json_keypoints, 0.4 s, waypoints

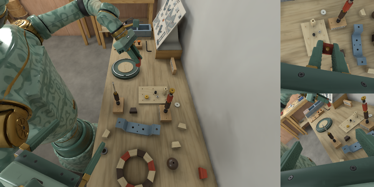R 261 -328 391, 54 78 -33, 73 -62 -28, 110. L 519 1 295, 44 -41 -80, -68 -73 0, 19. Base. Camera 367 -473 705, 19 56 -81, 95 -32 0
{"right": {"points": [196.7, -421.3, 431.2, 213.7, -287.6, 409.3, 308.6, -368.8, 373.3]}, "left": {"points": [466.0, 50.2, 390.7, 505.8, -13.0, 294.8, 532.2, 15.3, 295.0]}, "base": [0.0, 0.0, 0.000]}

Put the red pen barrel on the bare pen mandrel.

{"right": {"points": [196.6, -420.9, 431.4, 213.6, -287.3, 409.4, 308.5, -368.6, 373.4]}, "left": {"points": [346.5, 66.4, 380.7, 357.0, -7.1, 284.9, 388.3, 5.6, 284.5]}, "base": [-0.1, 0.2, 0.000]}
